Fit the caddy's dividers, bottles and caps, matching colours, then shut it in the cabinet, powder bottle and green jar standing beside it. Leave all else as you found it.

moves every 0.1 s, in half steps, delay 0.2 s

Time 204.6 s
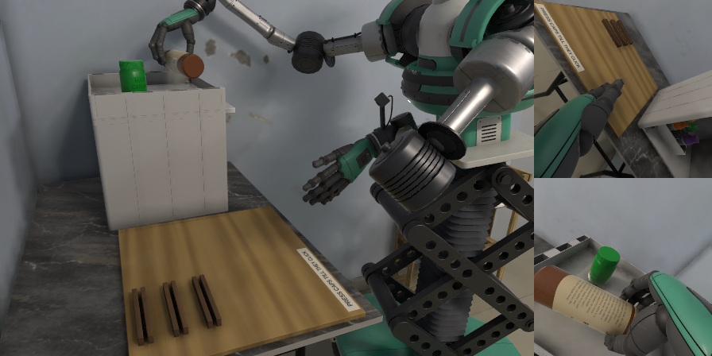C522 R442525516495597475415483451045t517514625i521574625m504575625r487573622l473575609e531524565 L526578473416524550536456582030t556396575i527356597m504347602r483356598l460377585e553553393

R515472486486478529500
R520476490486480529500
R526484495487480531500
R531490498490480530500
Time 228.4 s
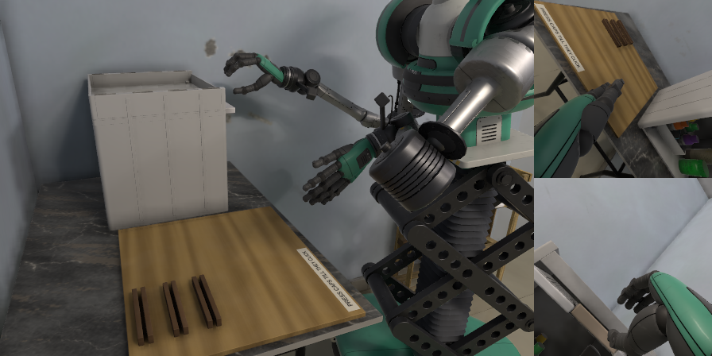C522 R479540523410538478469409471039t515520624i521574625m504574625r487575622l472577609e604578551 L526578473416524550536456582030t556396575i527356597m504347602r483356598l460377585e553553393

R498534503482502507500e474414650
R500532503484500508500e470436592
R501528498484500511500e478472536
R502522497486498509500e486490512
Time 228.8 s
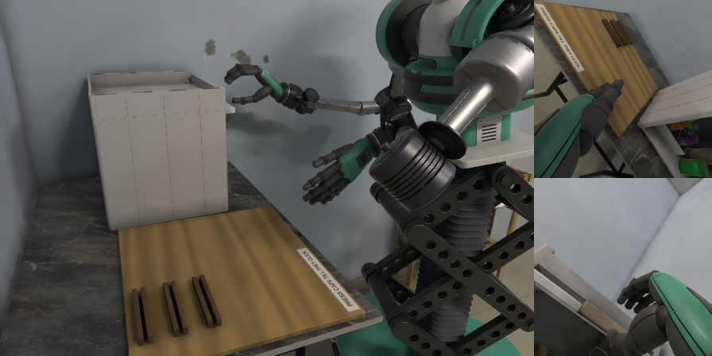C522 R478546522408528473475404486039t515520624i521574625m504574625r487575622l472577609e602565577 L526578473416524550537456582030t556396575i527356597m504347602r483356598l460377585e553553392

Re495498504
hold
hold
R500500500
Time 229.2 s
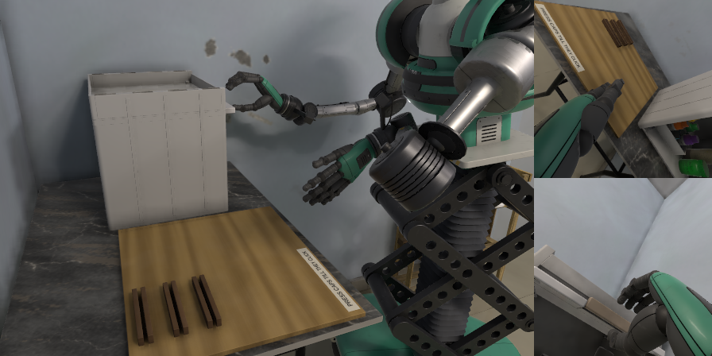C522 R479550522407521471480402494039t515520624i521574625m504574625r487575622l472577609e599561582 L526578473416524550536456582030t556396575i527356597m504347602r483356598l460377585e553553392

Rt500501500i500499500m500499500r500497500l500498500
R488500493m500499500r500496499l500495500
R471500489t500505500i500498500m500499500
R460500483t500503500i500497500m500497500r500498500
R459500482i500499500m500499500
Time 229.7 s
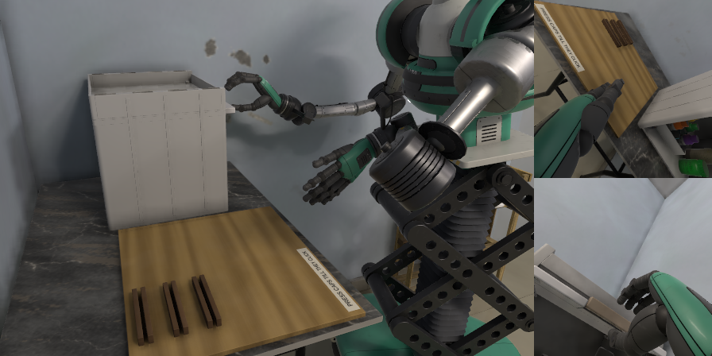C522 R477550521407521471480402494037t515521624i521573625m504573625r487571621l472574609e598562581 L526578473416524550536456582030t556396575i527356597m504347602r483356598l460377585e553553393

R460500483t500499500
R463500486t500501500i500499500m499500500
R474500491t500505500i500497500m500498500
Rt500510498i500495499m500497499
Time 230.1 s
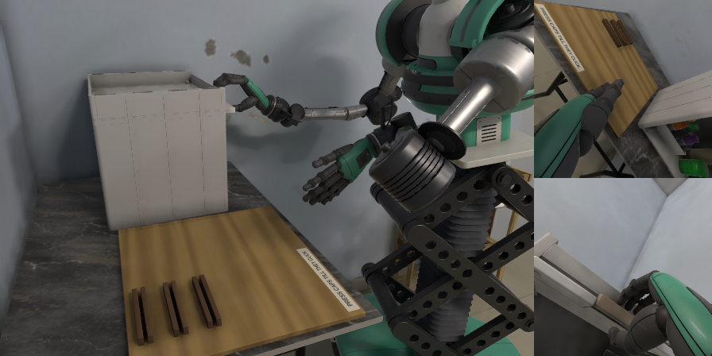C522 R468550517407521471480402494034t515523624i521571625m504572625r487570622l472572609e591566576 L526578473416524550536456582030t556396575i527356597m504347602r483356598l460377585e553553393

R498502499t500510498i500495499m500496499
Rt500498501i500500501m500499501r500498500l500498500
Rt500494502i500499501m500497501r500495500l500495500
Ri500498501m500496501r500495500l500495500
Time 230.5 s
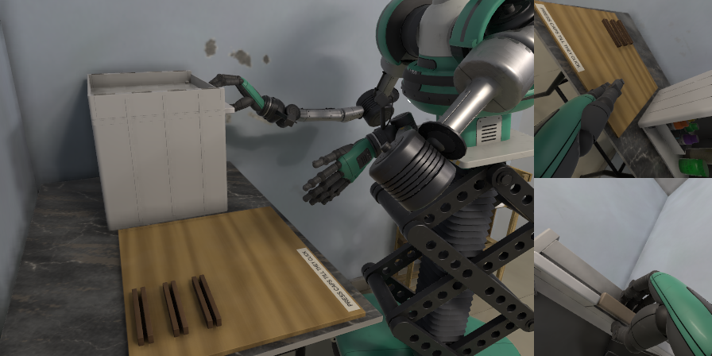C522 R466550516407521471480402493021t515531623i521566624m504568624r487570622l472572609e588567574 L526578473416524550536456582030t556396575i527356597m504347602r483356598l460377585e553553393

Ri500496500m500495500r500494500l500495500
Ri500495500m500494500r500500499l500495500
Ri500495500m500494500l500495500
Ri499500500m500494500l500495500
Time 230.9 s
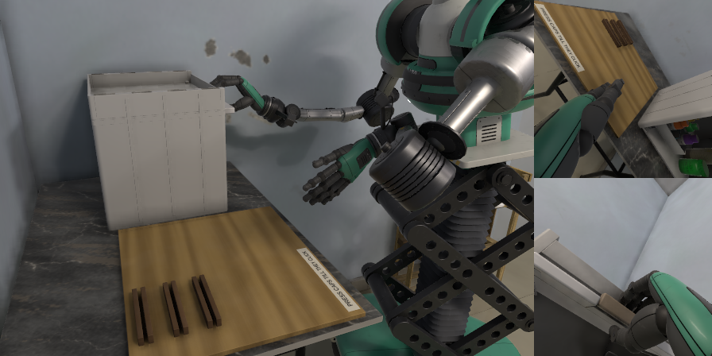C522 R466550516407521471480402493023t515526625i521563625m504564626r487566622l472566609e588567574 L526578473416524550536456582030t556396575i527356597m504347602r483356598l460377585e553553393

Rt500502499i500499499m500499499l501494500
Rt500507499i500497499m500499499l501499500
Rt500511497i500494498m500498498l501498500
Rt501511497i500493498m500497498
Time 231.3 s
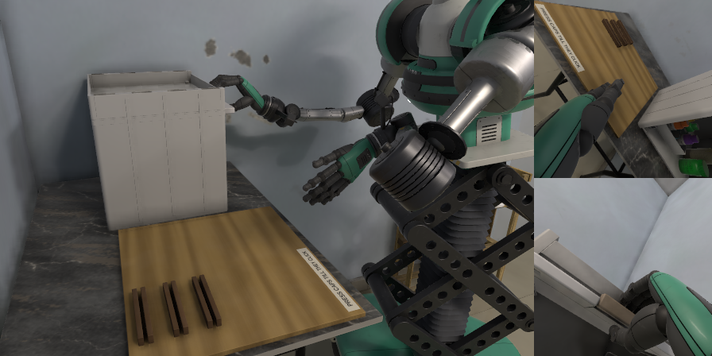C522 R466550516407521471480402493020t515527624i521562625m504561626r487567621l472562610e588567574 L526578473416524550536456582030t556396575i527356597m504347602r483356598l460377585e553553392

hold
Rm501496499
Rl500497499
Rm500497499
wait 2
R523502509
R547502520
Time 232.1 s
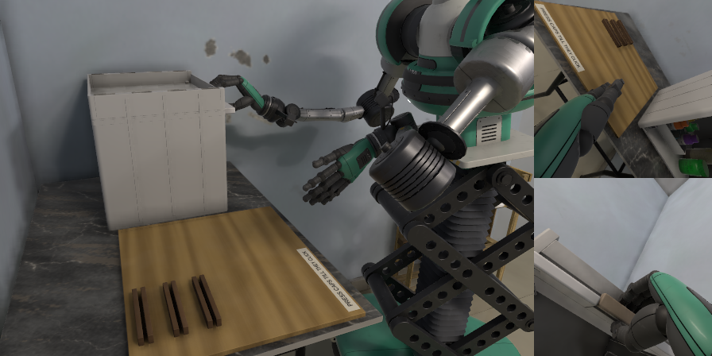C522 R466550516407521471480402493014t515531623i521560625m504560625r487567621l472562609e588567574 L526578473416524550536456582030t556396575i527356597m504347602r483356598l460377585e553553393

R565504526e558470540
R573504529e562460543
R576504531498500499500e566452546
R576504531
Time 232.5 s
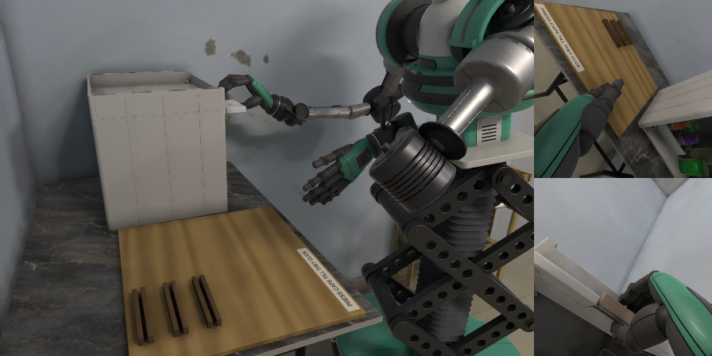C522 R474550520407521471480402493014t516531623i522560625m504560625r487567621l472562609e595564579 L526578473416524550537456582030t556396575i527356597m504347602r483356598l460377585e553553392

R576504531
R576502531
R575502530
R570502529
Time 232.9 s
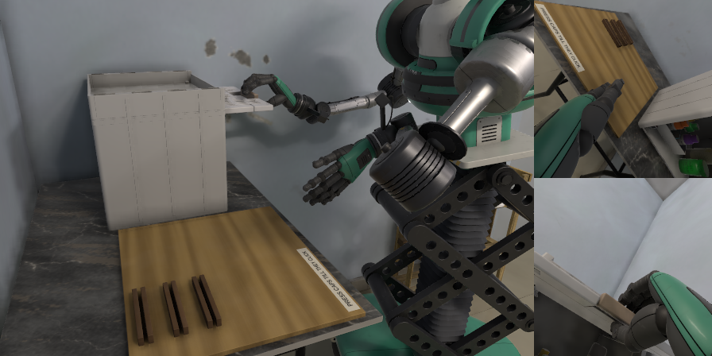C522 R490550526407522471479402493014t516531623i522560625m504560625r487567621l472562609e609553588 L526578473416524550537456582030t556396575i527356597m504347602r483356598l460377585e553553392

R556500522
R541498515t500506499i499496500l501499500
R529504511499500502500t500503500i500499500m500500501l501500500e514472508
R523510509t500501500i500501500m500501500l500501500
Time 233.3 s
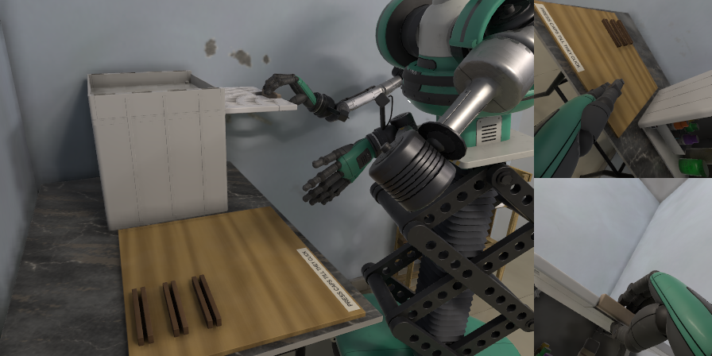C522 R504551532407522471479402493014t516530623i521559624m504559625r487567621l472561609e620540593 L526578473417524550537456582030t556396575i527356597m504347602r483356598l460377585e553553393

R514524505498498503500t500500499i500502500m500502500r500502500l499502500
R504536501498498506500t500502499i500499499m500499499r500499500l500499500
R500550500498498506500t500501499i500499499m500499499r500499500l500499500
R498560499498496506500t500498500i500502500m500502500r500502500l500503500
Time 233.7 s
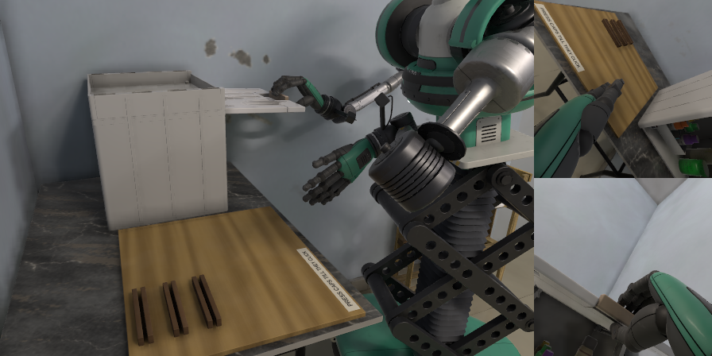C522 R509553533407521470480402494017t516529624i521561625m504561626r487567621l472562609e622536594 L526578473416524550536456582030t556396575i527356597m504347602r483356598l460377585e553553393

R492570497497496508500t500496500i500504500m500504499l500505500
R486578495496496509500t500497500m500503499r500501500
R480580493497494508500t500499500i500502499m500502499l500502500
R474578491499494504500t500501500m500501499
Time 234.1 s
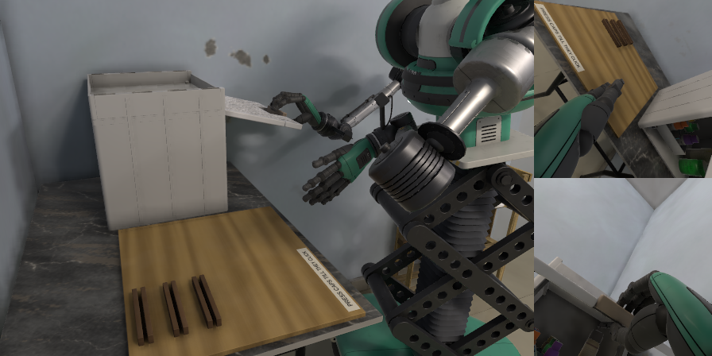C522 R508565533406515468486401495021t516528623i521564625m504564626r487569621l472565609e616544592 L526578473416524550536456582030t556396575i527356597m504347602r483356598l460377585e553553393

R469574487503494492500m500500499
R463570486508494479500m500499499r500498500
R457566484511496471500
R453560480513498469500i500498500m500498500
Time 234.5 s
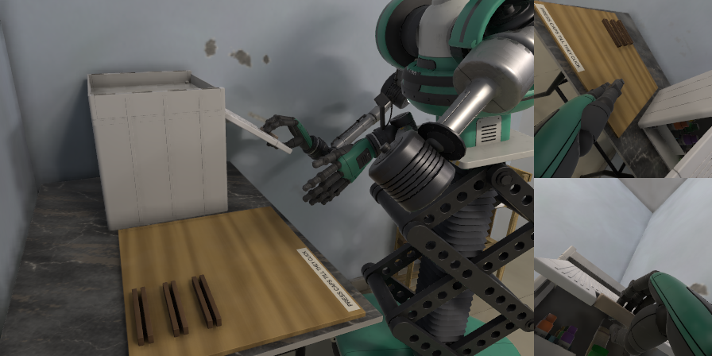C522 R502581531407513464488401496025t516527623i522567625m504567625r487569621l472566609e609555586 L526578473416524550536456582030t556396575i527356597m504347602r483356598l460377585e553553393

R447554478513498469500m500497500
R441548476511498468500t499499501i500502501m501500500r501500500l500503500
R439540475510500473500t500501500i499500500m501499499l500498500
R442530474509500477500t500505499i499498499m500498499r500499500e463520480
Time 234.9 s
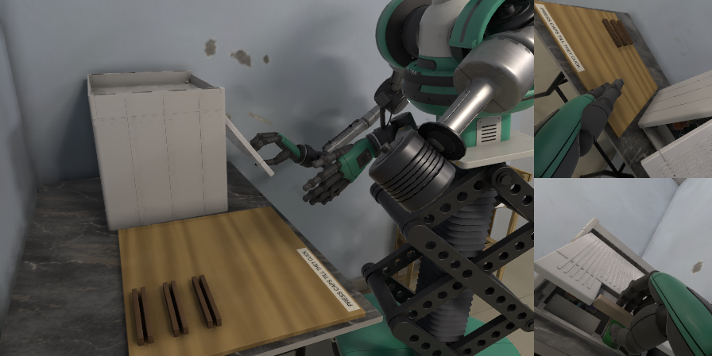C522 R492595527413534464469406487024t516527623i522567625m503567625r487568621l472566609e603559583 L526578473416524550536456582030t556396575i527356597m504347602r483356598l460377585e553553393

R447520478507500483500t501509498i499496499m500497499e463518480
R453514480504500488500t500504500i500498500m500498500e465516479
R457510484503500492500t500504500i500498500m500499500
R462506484502500494500t500502499i500497499r500499500
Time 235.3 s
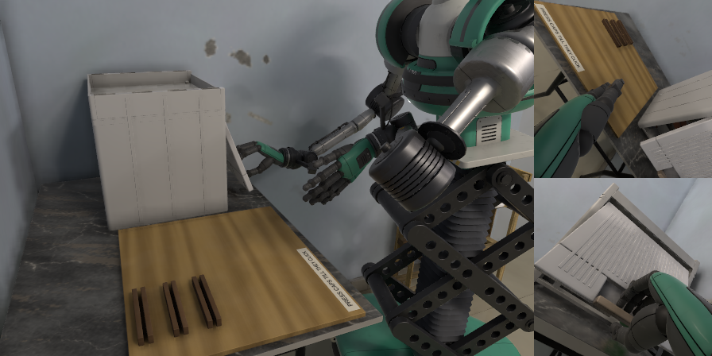C522 R480602522420549467454413481019t516532623i521566625m504566625r488567621l472565609e596564579 L526578473416524550536456582030t556396575i527356597m504347602r483356598l460377585e553553393

R466502485t500505498i500495499m500496499l500502500
R469502487502500497500t500501500i500498500m500497500l500498500
R473500490t500503500i500497500m500497500r500499500l500497500
R477498491t500504499i500498500
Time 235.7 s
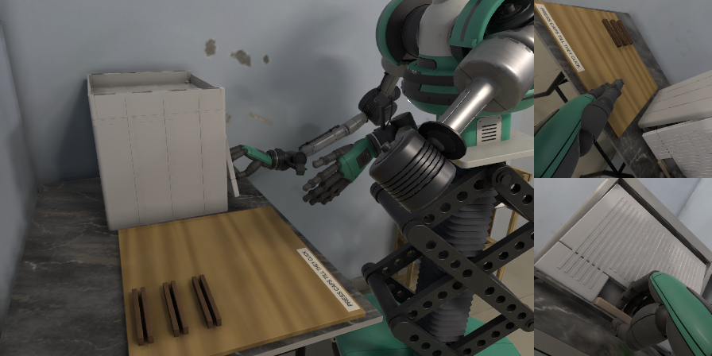C522 R472604519422553468450415480013t516535622i521563624m504564625r488566621l472565609e589567575 L526578473416524550536456582030t556396575i527356597m504347602r483356598l460377585e553553393

R479498492t500506498i500497499m500497499l500497500
R480498493t500504499i500499500m500498500
R488498496501500498500t500499501m500499500l500502500
Rt500499501i500499500l500504500
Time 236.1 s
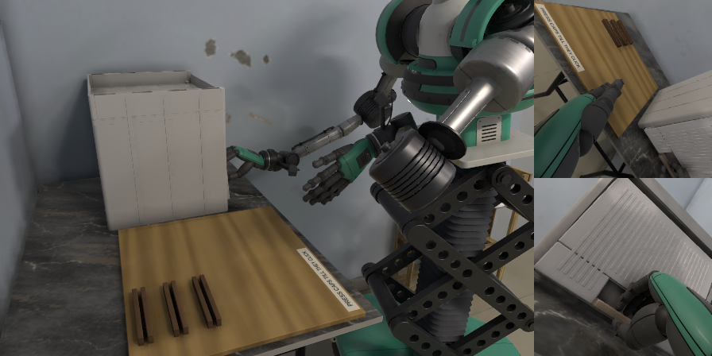C522 R467604517422554468450416479009t516537622i521561624m504561625r488565621l472562609e585568572 L526578473416524550536456582030t556396575i527356597m504347602r483356598l460377585e553553393

Rt500502500i500498500m500499500
Rt499494502i500502501m500502501r500497500
R503500500
R512498504
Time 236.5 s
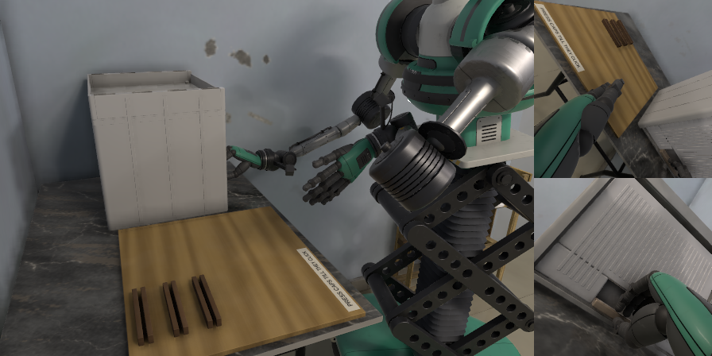C522 R465604516423555468449417479007t516538622i521559624m504560625r488565621l472564609e584568572 L526578473416524550536456582030t556396575i527356597m504347602r483356598l460377585e553553393

R517496507
hold
hold
hold
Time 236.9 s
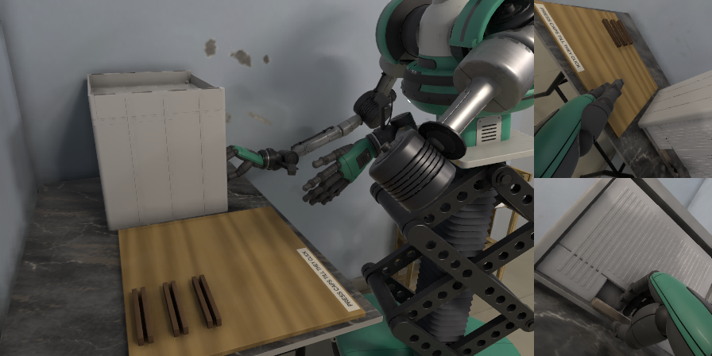C522 R467604517423555468449417479015t514532624i521562625m504562625r488562621l472565609e586568573 L526578473416524550536456582030t556396575i527356597m504347602r483356598l460377585e553553393

R515496506
R531490513t501497500i500503500m500503500r500503500l500502500
R540478517t501492500i500508500m500508500r500508500l500508500
R544466518t500487500i500513500m500513500r500511500l500512500
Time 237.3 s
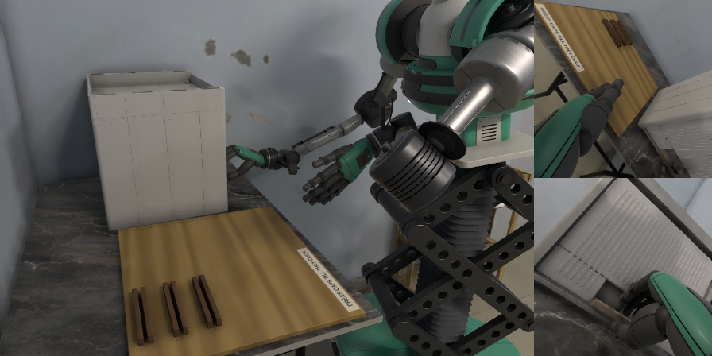C522 R468603518423555468449417479015t514532624i521562625m504562625r488562621l472565609e587567573 L526578473416524550536456582030t556396575i527356597m504347602r483356598l460377585e553553392

R553450522t500484500i500516500m500516500r500516500l500513500
R561438525t500487500i500513500m500513500r500513500l500512500
R563434526t500492500l500509500
R561438525
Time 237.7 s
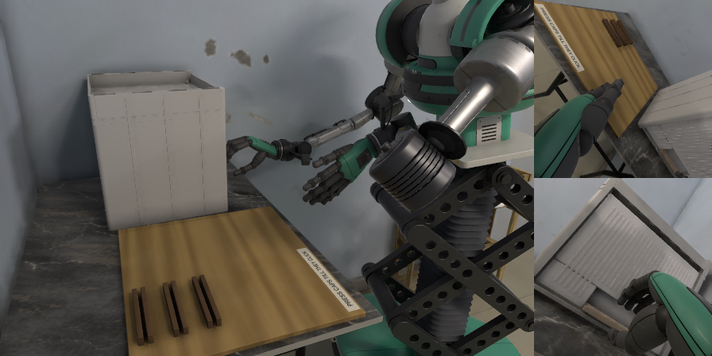C522 R478596522423555468449417479042t515519625i521575625m504575626r488575621l472577610e598564579 L526578473417524550537456582030t556396575i527356597m504347602r483356598l460377585e553553392

R549450521
R534464515r500501500
R517480507
hold
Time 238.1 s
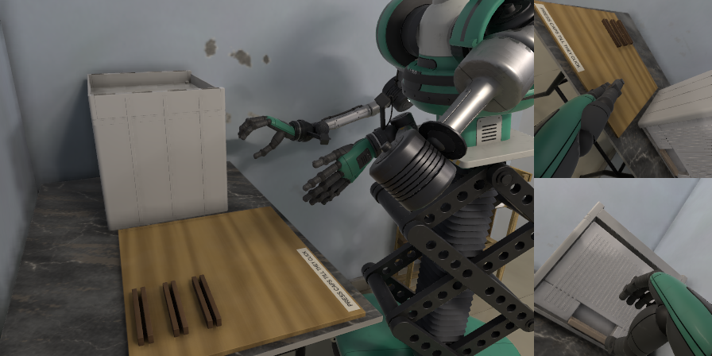C522 R491584527423555468449417478057t515511625i521583625m504583626r488583621l472586610e612556584 L526578473416524550537456582030t556396575i527356597m504347602r483356598l460377585e553553392

hold
hold
hold
hold
